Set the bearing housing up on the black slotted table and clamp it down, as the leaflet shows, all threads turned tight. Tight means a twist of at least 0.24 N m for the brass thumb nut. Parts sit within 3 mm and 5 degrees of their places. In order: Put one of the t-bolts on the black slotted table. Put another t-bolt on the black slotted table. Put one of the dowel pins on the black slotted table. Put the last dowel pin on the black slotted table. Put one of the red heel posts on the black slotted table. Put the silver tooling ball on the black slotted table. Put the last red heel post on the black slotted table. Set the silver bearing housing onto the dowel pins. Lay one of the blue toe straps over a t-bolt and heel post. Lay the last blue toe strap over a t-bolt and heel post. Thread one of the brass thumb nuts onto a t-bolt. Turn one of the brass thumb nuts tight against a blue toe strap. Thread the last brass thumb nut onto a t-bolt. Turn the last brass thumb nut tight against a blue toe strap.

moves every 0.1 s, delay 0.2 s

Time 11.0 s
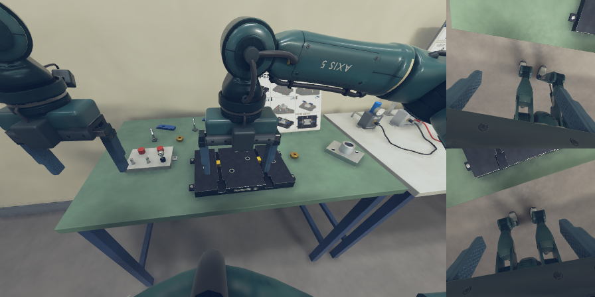C540 R506567311500600500600500504110e579524309 L436561306500600500600500504110e383494253 E497540

hold
L499500500
L494499501501499500500
L486497501502496501500
L478496501502494501500
L470496501503493501500e489508481
L463496500503491501500e486511476
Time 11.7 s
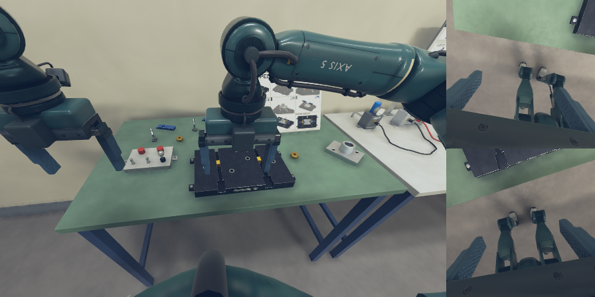C540 R506567311500600500600500504110e579524309 L433560306499600502600501507110e382495251 E497540

L458497498503489501500e484517474
L456500495503488501500e482523473
L455505493503489500500e481528473
L457510491502489499500e481534475
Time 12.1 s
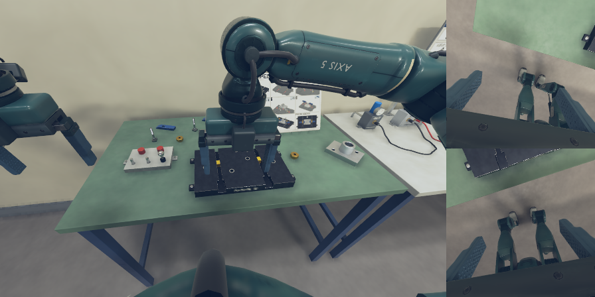C540 R506567311500600500600500504110e579524309 L418558306498600506598501520110e376500242 E497540

L461515490500490498500e483538480
L467519491499491498500
L475523494499494498500
L483527496498496498500e490544499
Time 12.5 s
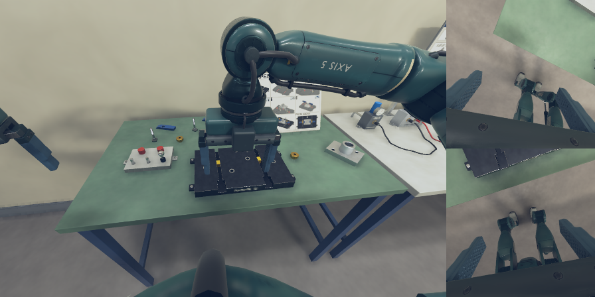C540 R506567311500600500600500504110e579524309 L398563302500600508593497537110e366520230 E497540

L490528499497498498500e492545506
L497526503497501499500e494541513
L503524507497503500500e498538517
L507521509497504500500e500534522
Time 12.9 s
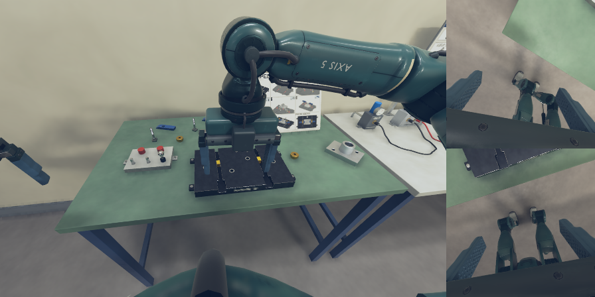C540 R506567311500600500600500504110e579524309 L392573301503600506591495542110e363534230 E497540

L510517510497504501500e501527522
L511513511498505502500e503520523
L511510510499505502500
L509507508499504502500
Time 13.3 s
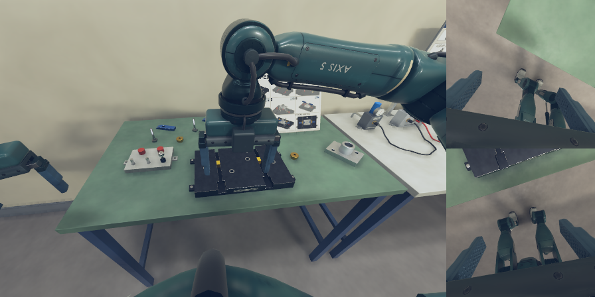C540 R506568311500600500600500504110e579524309 L394582305503600502593496537110e363548238 E497540

L507504506500503501500
L504502504500502501500e501501506
Le500499502
hold
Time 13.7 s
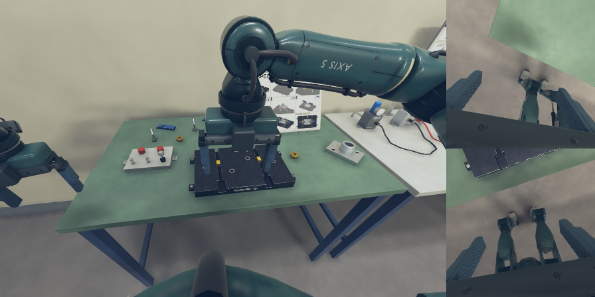C540 R506567311500600500600500504110e579524309 L398585308501600500595499531110e364554246 E497540

L500501500
hold
hold
B504497501
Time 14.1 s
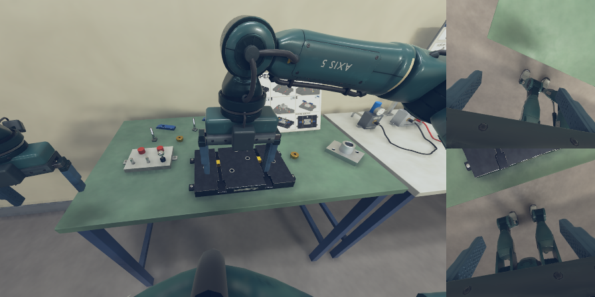C540 R506567311500600500600500504110e579524309 L398585309500600500595500530110e364554246 E497540

B513492502
B525485504
B536479506
B545474507
B550470508
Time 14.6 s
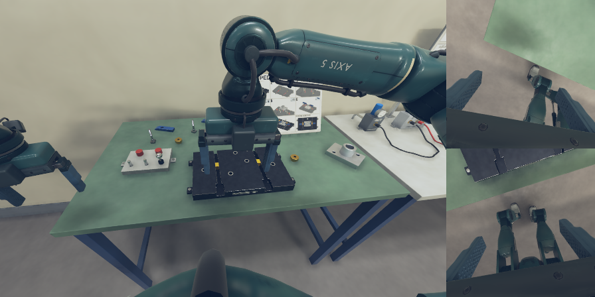C540 R506567311501600500600499504110e579524309 L398585309500600500595500530110e365554247 E497540

B554468509
B555468509
B553469509
B549471508
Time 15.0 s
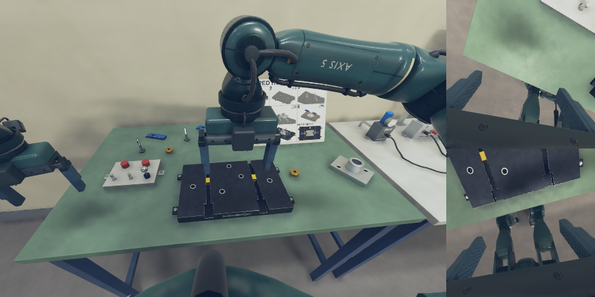C540 R506567311500600500600500504110e579524309 L398585309500600500595500530110e364554246 E497540

B543474507
B535479506
B525485504
B514492502
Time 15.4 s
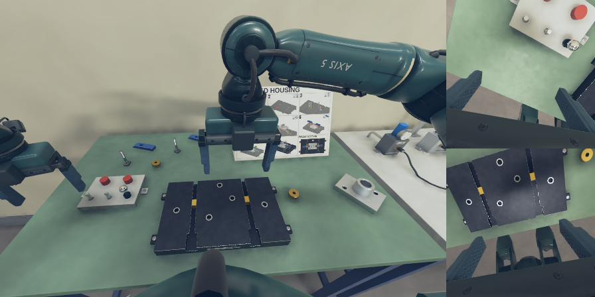C540 R506567311500600500600500504110e579524308 L398585309500600500595500531110e364554246 E497540

hold
hold
hold
hold
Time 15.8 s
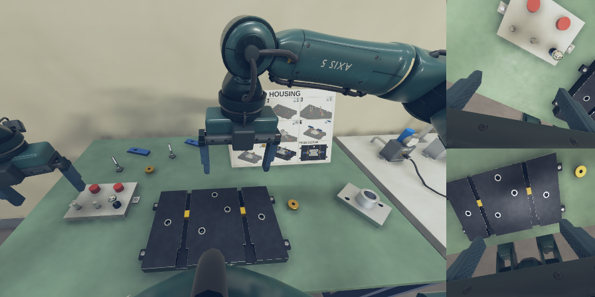C540 R506567311500600500600500504110e579524308 L398585309500600500595500531110e364554246 E497540

hold
hold
hold
R510502500500502500500 L499503509500500500460
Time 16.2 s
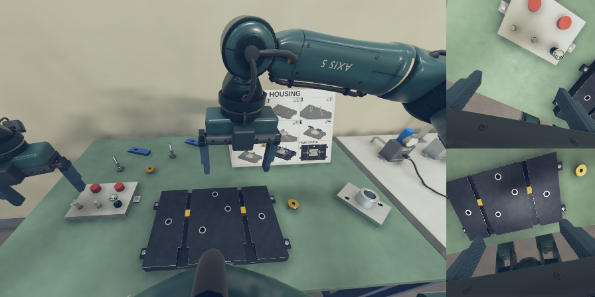C540 R506567311500600500600500504110e579524308 L398585309500600500595500530110e364554246 E497540

R522504500500505500500 L498506519500500500460e505508517
R536506500500508500500 L498509531500500500460e507506525
R546508499500510500500 L497511540500500500460e510507531
R551509499500511500500 L496513546500501500460e514507537
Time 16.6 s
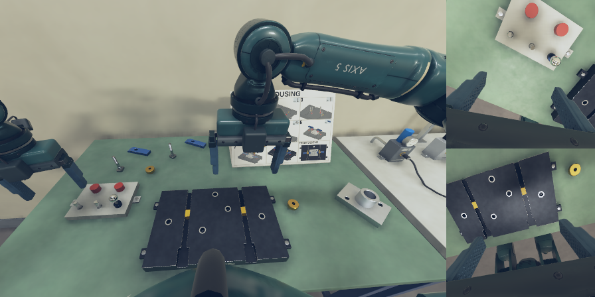C540 R512568311500600500600500499110e584525307 L398587314500600500595500531093e365556250 E497540

R553509499500512500500 L496514549500501501460e516504538
R554509499500512500500 L495514550501500501465
R555509499500512499500 L495513550
R555508499500512499500 L495514549
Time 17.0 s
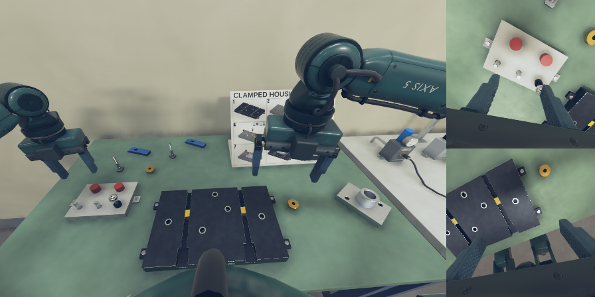C540 R537572310500600500598501480110e608531292 L396593337500600499595500530052e373559269 E497540

R554509499500511500500 L496515549
R554509498500511500500 L496517546
R554509499500512499500 L496517541501501501500
R553510499500512499500 L497516529
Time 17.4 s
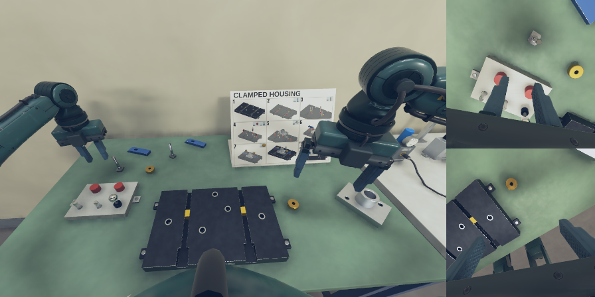C540 R558576309499600500594501466110e621536277 L394598355500600499595500530035e382560281 E497540

R553511499500512500500 L498513518
R551511499500512500500 L499508508
R547511499500511500500
R535512499500508499500
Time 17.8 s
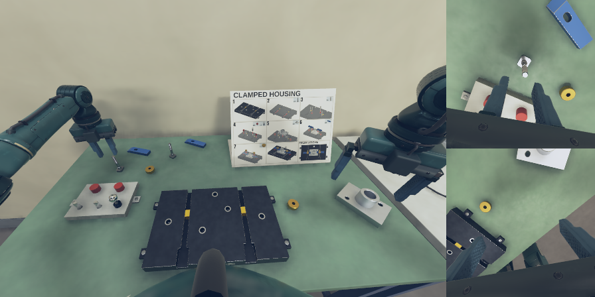C540 R581580308499600500586501449110e630540256 L393604366500600500596500529035e392559291 E497540

R521511499500505499500
R509507500
R503502501500501500500
R500500500
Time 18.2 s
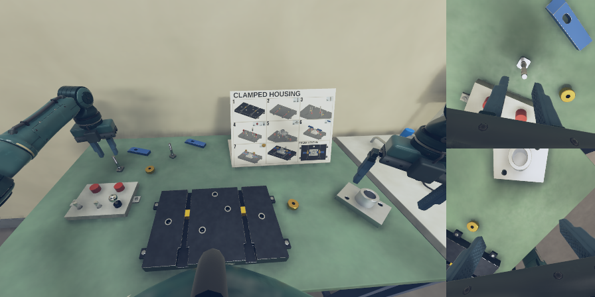C540 R594585307500600500580500441110e632542244 L393604366500600500596500529035e393559292 E497540

hold
R500500500 L500501501
L500506505
L501513509499500499500
L501521507
